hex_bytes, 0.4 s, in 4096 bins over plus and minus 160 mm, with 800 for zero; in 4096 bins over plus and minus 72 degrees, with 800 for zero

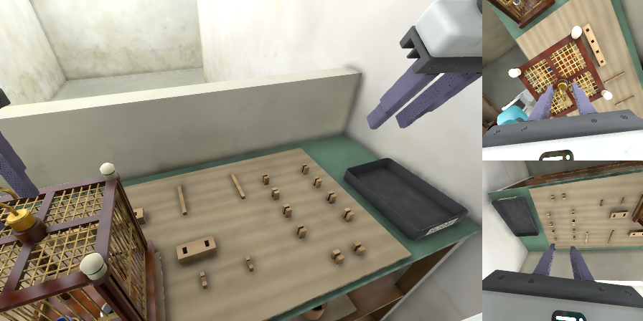R 235 161 323, -5 87 49, -100 0 -9, 39. L -315 232 207, 0 100 0, 4 0 100, 48. Base. Head -25 37. Camera 588, 0 60 80, 100 0 0

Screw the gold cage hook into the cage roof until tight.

800800800800800800B2F8037FE80A8018003089F7800800800800800
